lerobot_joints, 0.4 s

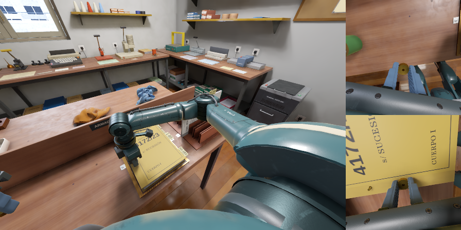R joints 73 28 -86 103 75 -90 -18, 418 -71 50, 0 -1 -100, -100 -6 0, 21. L joints 116 55 -108 123 -76 86 43, 373 209 197, 0 1 -100, -37 -93 -1, 22. Torso joints 438. Base. Head -35 38. Camera 100 -49 510, 65 -45 -62, -57 -82 0
{"right_j1.pos": 73.4, "right_j2.pos": 27.6, "right_j3.pos": -86.0, "right_j4.pos": 103.2, "right_j5.pos": 74.8, "right_j6.pos": -90.1, "right_j7.pos": -18.4, "right_grip.pos": 19, "left_j1.pos": 115.9, "left_j2.pos": 54.7, "left_j3.pos": -107.8, "left_j4.pos": 122.7, "left_j5.pos": -76.0, "left_j6.pos": 85.7, "left_j7.pos": 43.1, "left_grip.pos": 20, "t1.pos": 437.9, "forward.pos": 0.0, "left.pos": 0.0, "turn_left.pos": 0.0, "pan.pos": -34.9, "tilt.pos": 38.1}

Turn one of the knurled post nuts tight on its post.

{"right_j1.pos": 69.9, "right_j2.pos": 27.1, "right_j3.pos": -82.1, "right_j4.pos": 103.4, "right_j5.pos": 72.2, "right_j6.pos": -93.1, "right_j7.pos": 31.8, "right_grip.pos": 0, "left_j1.pos": 115.9, "left_j2.pos": 54.8, "left_j3.pos": -107.8, "left_j4.pos": 122.8, "left_j5.pos": -76.1, "left_j6.pos": 85.6, "left_j7.pos": 43.1, "left_grip.pos": 0, "t1.pos": 438.6, "forward.pos": 0.1, "left.pos": 0.0, "turn_left.pos": 0.0, "pan.pos": -34.9, "tilt.pos": 38.1}
